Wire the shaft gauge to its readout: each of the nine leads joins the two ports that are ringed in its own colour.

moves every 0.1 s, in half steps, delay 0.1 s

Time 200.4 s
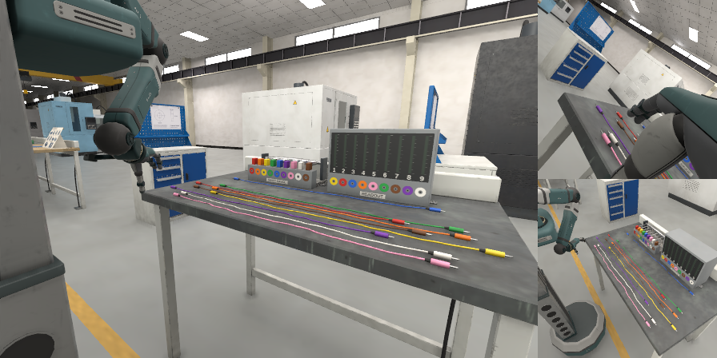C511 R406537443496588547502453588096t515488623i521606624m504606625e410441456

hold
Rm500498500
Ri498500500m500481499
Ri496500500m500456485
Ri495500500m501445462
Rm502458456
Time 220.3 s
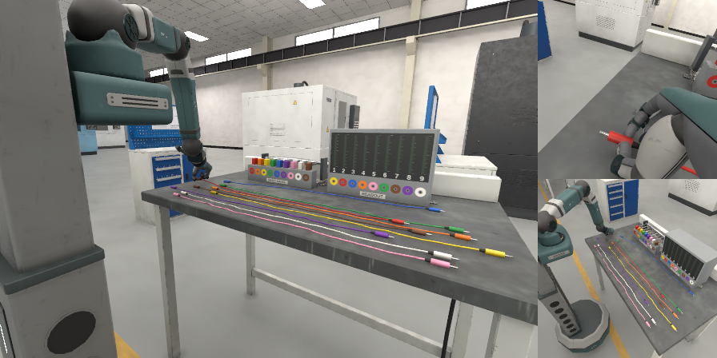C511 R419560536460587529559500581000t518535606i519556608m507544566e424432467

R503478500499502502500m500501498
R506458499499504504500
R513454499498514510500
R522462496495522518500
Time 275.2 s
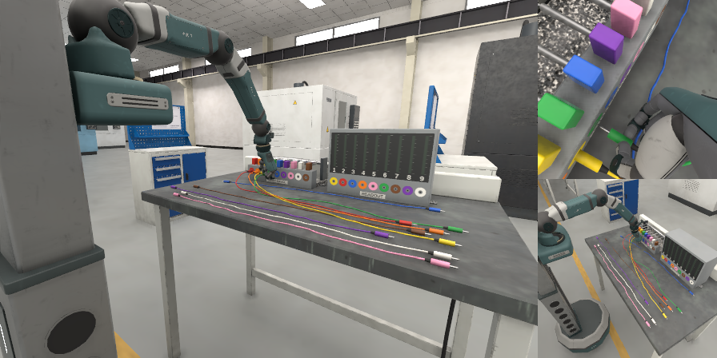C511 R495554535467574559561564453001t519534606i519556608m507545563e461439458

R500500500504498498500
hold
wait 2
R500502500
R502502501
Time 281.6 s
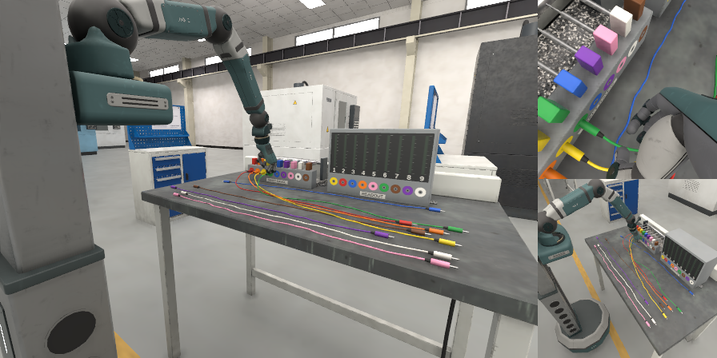C511 R494544527466574559567563460012t517528606i517566608m507544574e460423453

R472502509502468490500
R472504512504466488500
R473504511505466486500
R473504511505468486500
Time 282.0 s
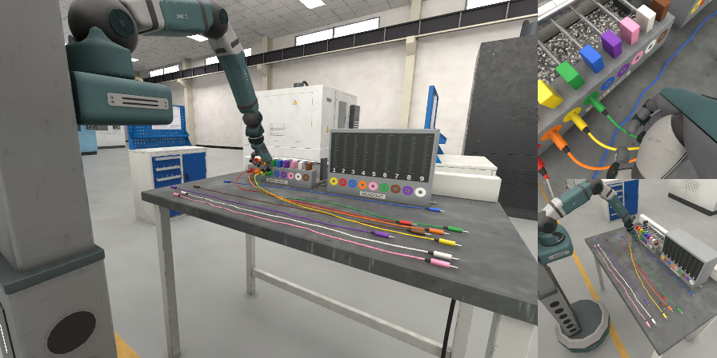C511 R487544527459575552580557479012t517528606i517566608m507544574e458420454

R474504513502468487500
R474504513502468487500
R475504512503468485500
R473504511504468483500
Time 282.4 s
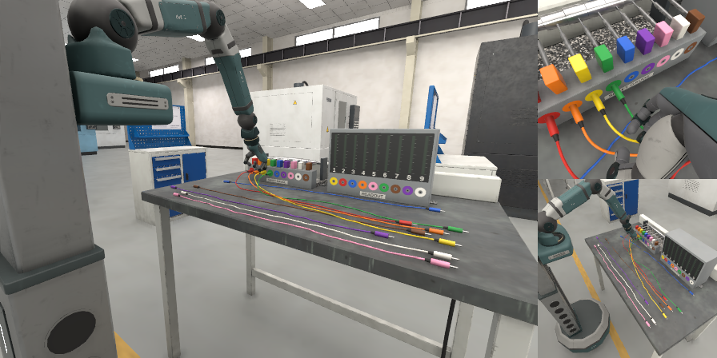C511 R481545529456579543588548502012t517528606i517566608m507544574e455420455

R473504511504468483500
R472504512503468485500
R472502512503470485500
R474502513504470483500
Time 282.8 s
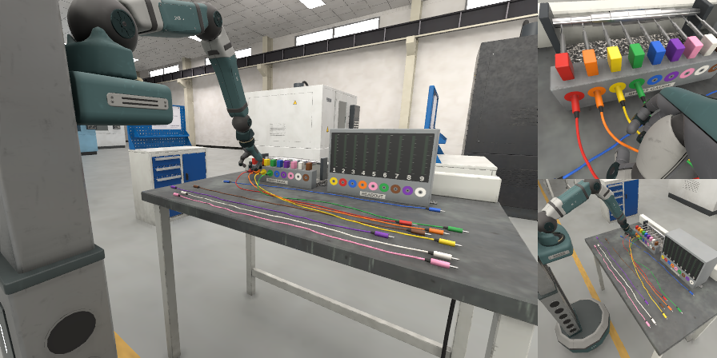C511 R475546531456583534589537525012t517528606i517566608m507544574e452421456

R475502512503470482500
R473504511503470482500
R472504512503470482500
R472504512503470482500
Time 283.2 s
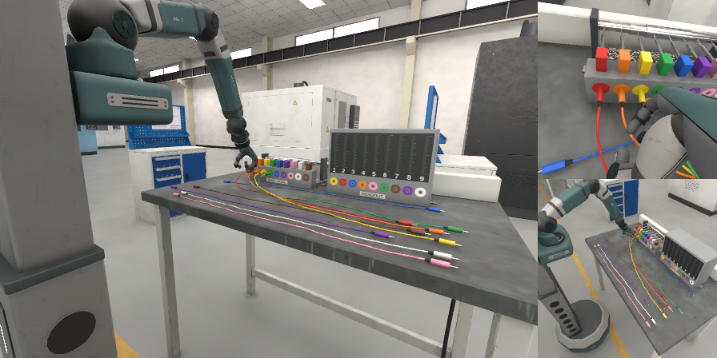C511 R470547534460588526585525547012t517528606i517566608m507544574e450421458

R472506512503470482500
R471510514503470482500
R468514514503472482500
R466518513504474483500
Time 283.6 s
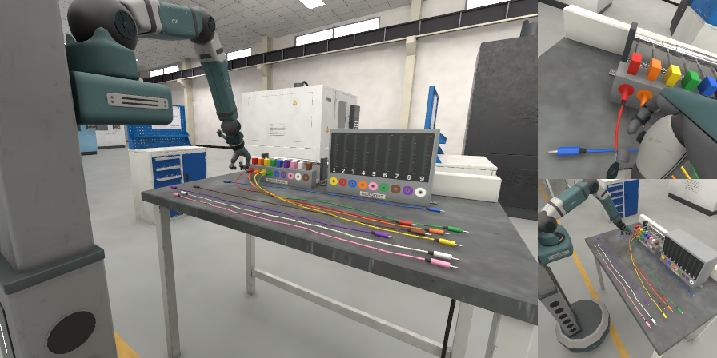C511 R464548536468593519574512566012t517528606i517566608m507544574e447423460

R468522514503476485500
R471522514502478487500
R476518510502484490500
R483514507502490494500
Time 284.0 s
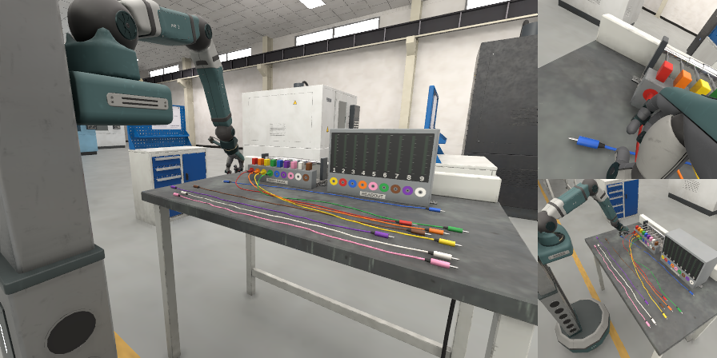C511 R458553539476596516561503579012t517528606i517566608m507544574e443427462

R491508503
R497502500501498498500
hold
hold
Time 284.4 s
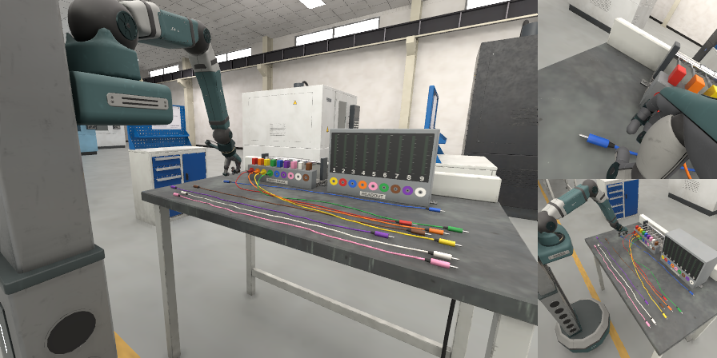C511 R456555540478596515557500582012t517528606i517566608m507544574e442429463

R490514510
R484530520500498500500
R484540520500496500500
R487540515
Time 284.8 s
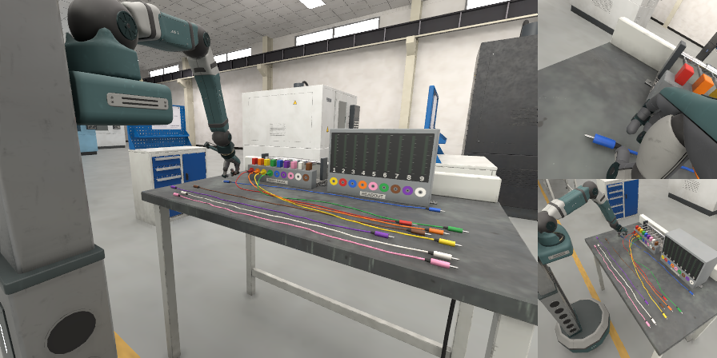C511 R454558542478596515556500583012t517528606i517566608m507544574e441433464

R493532507
R497522500t500503500i500495500
R500512500
R500504500t500503500i500495500
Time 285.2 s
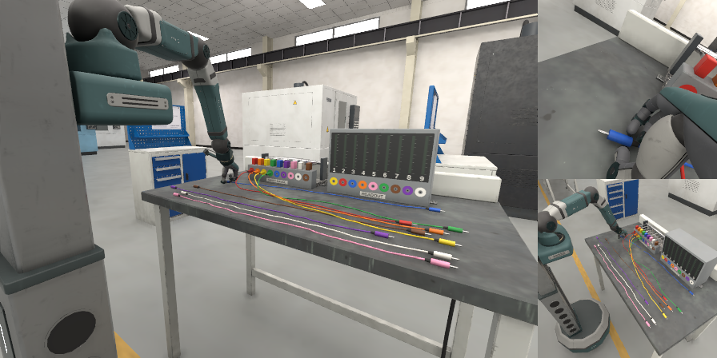C511 R452565544477596515555500583011t517528606i517565608m507544574e440440466

R500504500t500503500i500495500
Ri500495500
Rt500503500i500495500
Rt500503500i501495500
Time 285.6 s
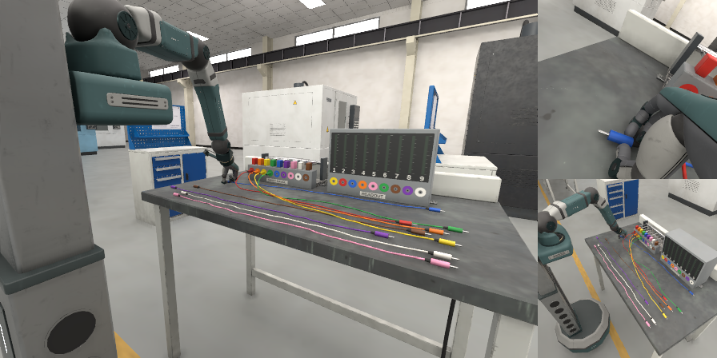C511 R452565544477596515555500583004t517532606i518559608m507544574e440440466

Rt500500499i500499499
Rt501504498i501496497m500500498
Rt501507496i501493495m500500497
Rt501509497i502492496m500500497
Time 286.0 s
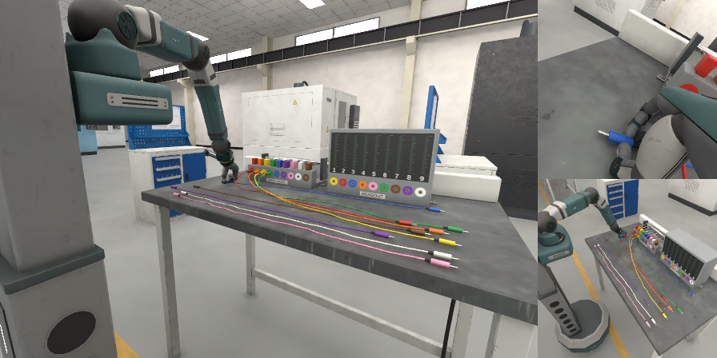C511 R452566544477596515555500583002t518533605i519556607m507544574e440441466

Rt501509496i502491496m500500497
R500500500m500500497
R500490500m500500497
R500478500t500507497i500492497m500500497
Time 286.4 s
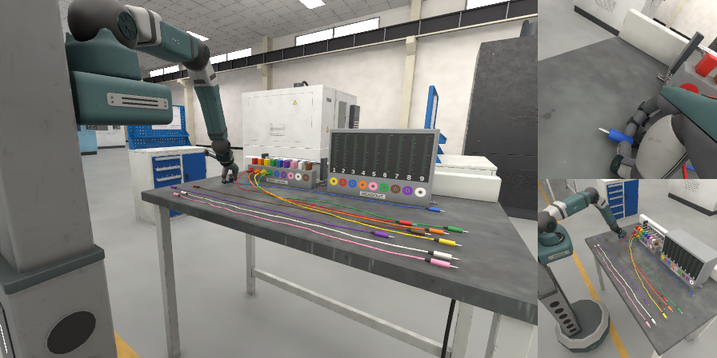C511 R452566544477596515555500583000t518535605i520556607m507544570e440440466

R500474500t500504498i499495498m500500497
R500478497t500503498i500496498m500500497
R500488500m500500497
Ri501496498m500500497
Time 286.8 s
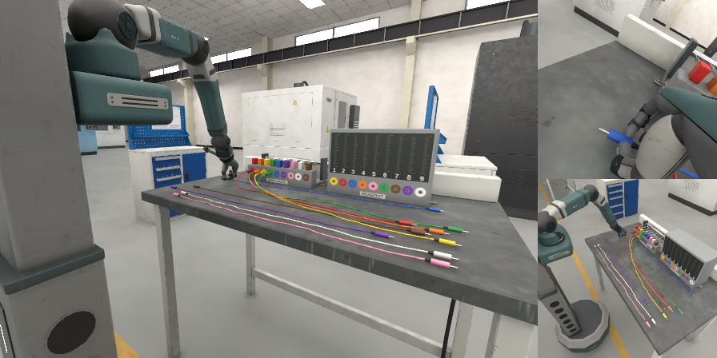C511 R452561544477596515555500583000t518534606i519556608m507544566e440436465

R500500500m500501498
hold
R498496499
R497478493
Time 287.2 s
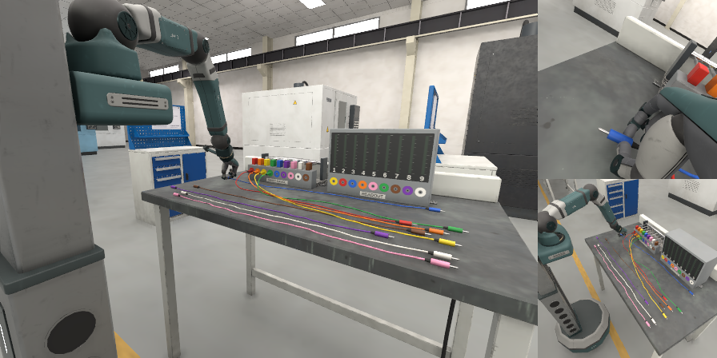C511 R452560544477596515555500583001t518534606i519556608m507545563e440436465

R494462484500498500500
R480462455
R465474424500498500500
R456486409500496500500t500504498
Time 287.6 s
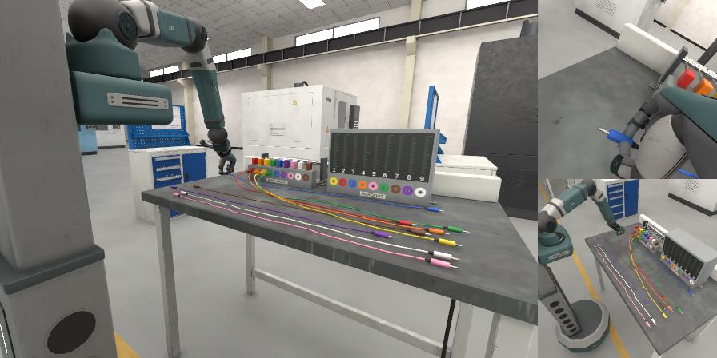C511 R449554537477596515555500584001t518534606i519556608m507545563e439428463

R454494405499496502500t500505498i501494497
R462496400497502505500t500506497i501493496
R473496403496510509500t500507497i501492496
R492498424494518515500t501508496
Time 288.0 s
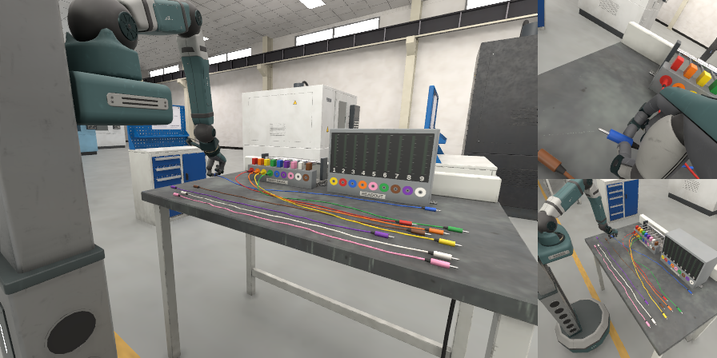C511 R440552515475596515555501584001t518534606i519556608m507545563e436417460

R509498448492526519500t501509495i502491495
R521498466491530520500t501508496i502492496
R526498477492532519500t501504498i501495498m500500499
R529496479493532517500t500503498i500496498
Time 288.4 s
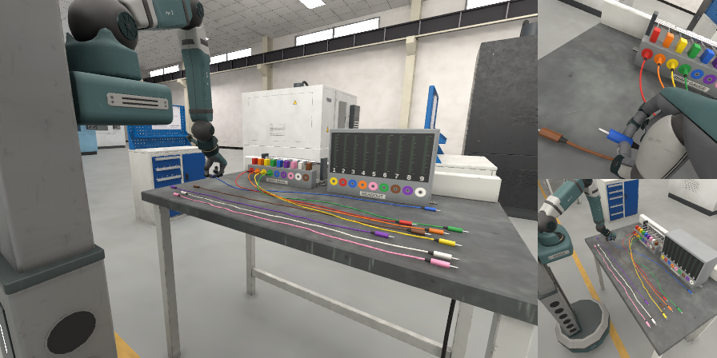C511 R442551504465592516570514570001t518534606i520555608m507545563e439413458

R529496479493532517500
R529498479493532517500
R531498480493532517500
R530496477494532515500
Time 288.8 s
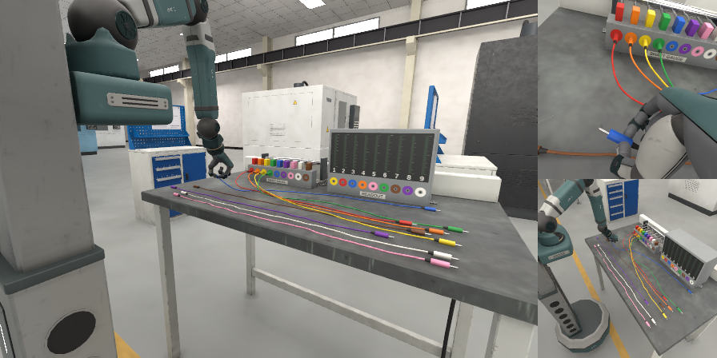C511 R448550500457588521582528551001t518534606i519556608m507545562e443411456

R530496477494534515500
R529496479494534515500
R531496480494532515500
R531496483495532514500
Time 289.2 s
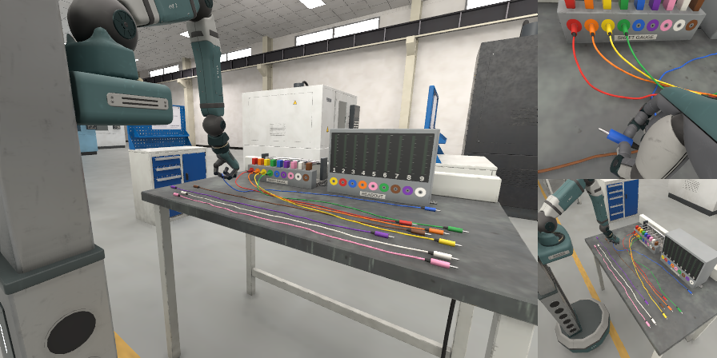C511 R454549496453584528588540527001t518534606i519556608m507545562e447409453

R535496488495534514500
R539496496492534514500
R545496505494534513500
R551496514494534513500
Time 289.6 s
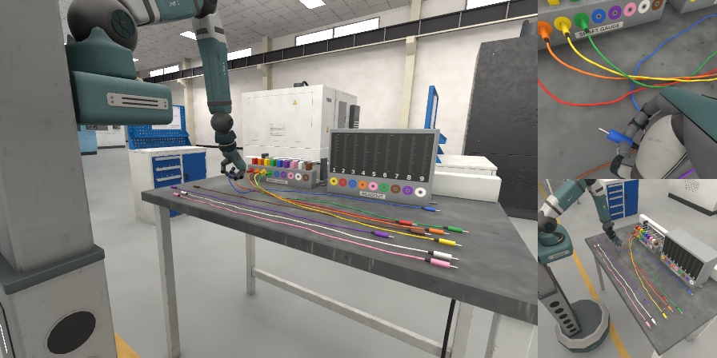C511 R462548495453580537587550502001t518534606i519556608m507545562e451408450

R556494522494534513500t500504498
R560492530495534511500
R564494535495534511500t500505498i501494497
R564496537495534511500t500506497i501493496
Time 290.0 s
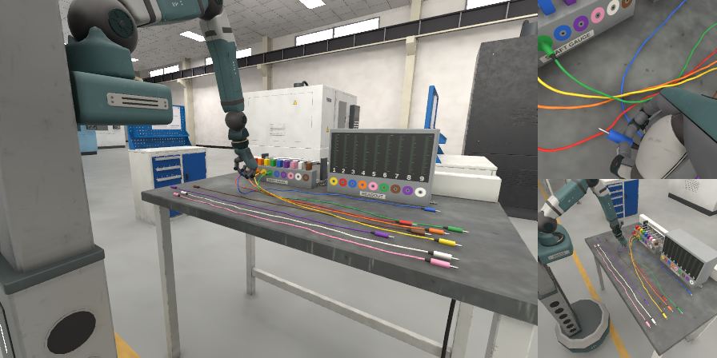C511 R474547501457578546579557478001t518534606i519556608m507545562e455409449

R565498540493534510500t501507496
R564504545493534510500t501508496i502492495
R562514548493532510500t501509495i502491495
R552526551494528508500
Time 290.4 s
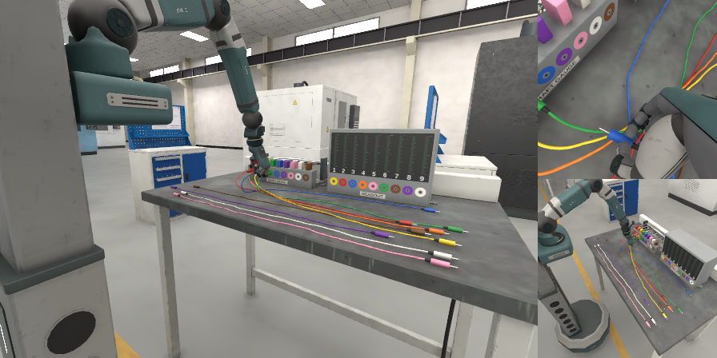C511 R488547511463577552565562456001t518534606i519556608m507545562e460416450

R541532550495522507500t500510495i501490495
R530526541497514505500
R521516529499508502500
R511506515
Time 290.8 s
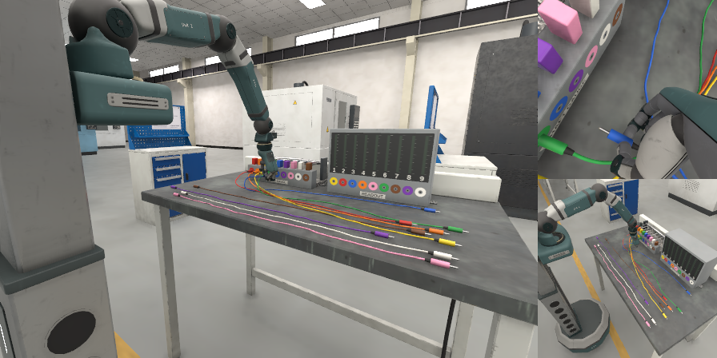C511 R497553521467577554554563444000t518535606i519555608m507545562e464430454

R505502503
Rt501507497i502493497
Rt500505498i501495498
R502500501
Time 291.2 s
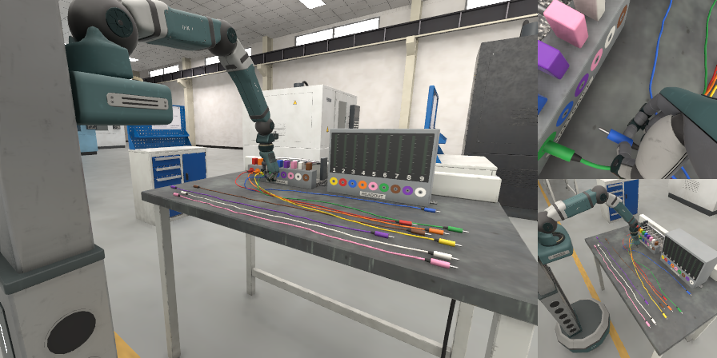C511 R498554522467577555554563444001t518534606i519555608m507545562e464433454

R508500510502496497500
R513502519505494496500
R518502523
R518500523501498498500
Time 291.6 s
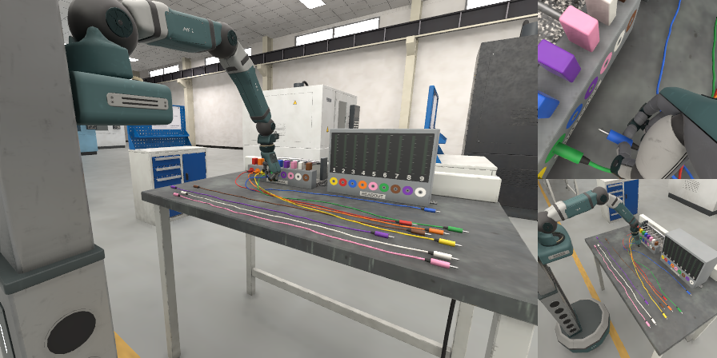C511 R500554525467576556557563447001t518534606i519556608m507545562e464434455

R515500520
R511498515
R508500510
R506500509
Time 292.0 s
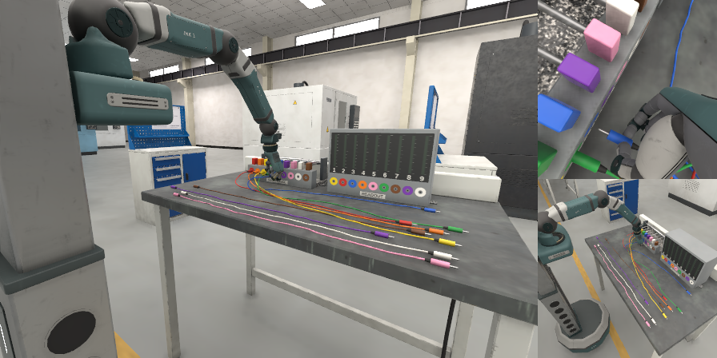C511 R503554529467576556557563448001t518534606i519556608m507545562e465439455

R505500506
R504500505
hold
R502500504
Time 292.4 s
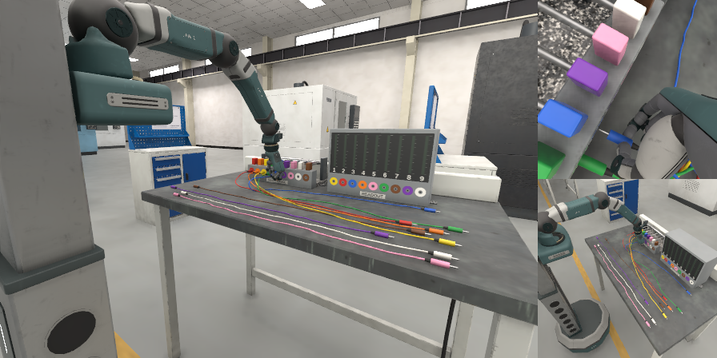C511 R504554530467576556557563448001t518534606i519556608m507545562e465441455

R504500505
R504500505
R503498502
hold
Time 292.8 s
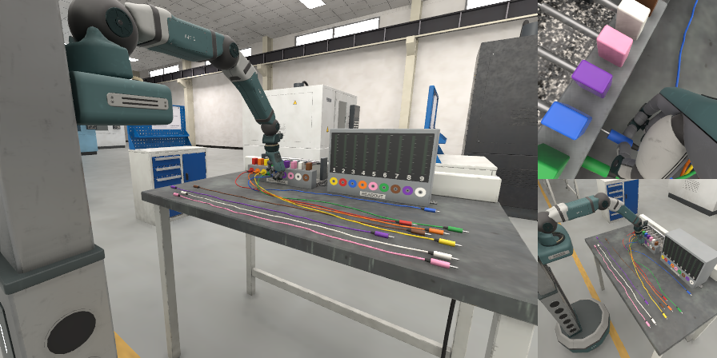C511 R504554531467576556557563448001t517534606i519556608m507545562e465442455

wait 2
Rt501508496i501492495m500500502
Rt502512494i503488493
Rt502513493i503488492m500500501
hold
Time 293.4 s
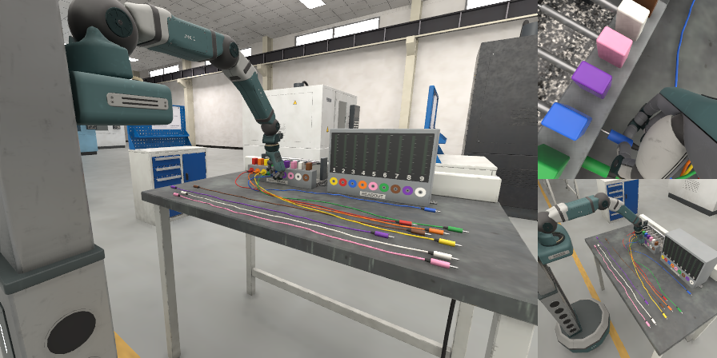C511 R504554531467576556557563448000t518534606i519555608m507545563e465442455

Rm500500499
R502500501
R502498504
R504498505t502514492i503487492
R505500506t502517490i503485490
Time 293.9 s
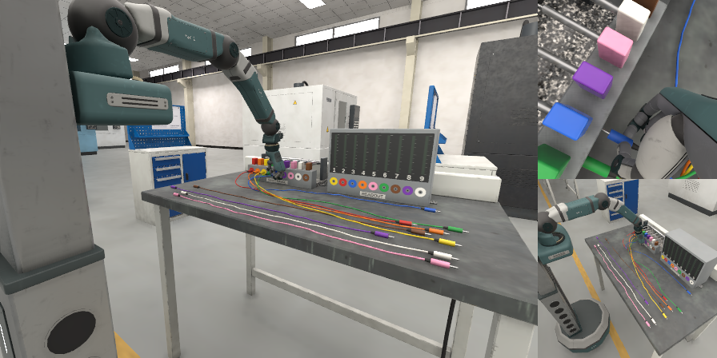C511 R505554531467576556557563448000t518535606i519555608m507545563e465442455

R504500508t503519489i504482488
R506500509t503521487i504480486
R504500508t504523485i505478484
Rt504525482i505477481
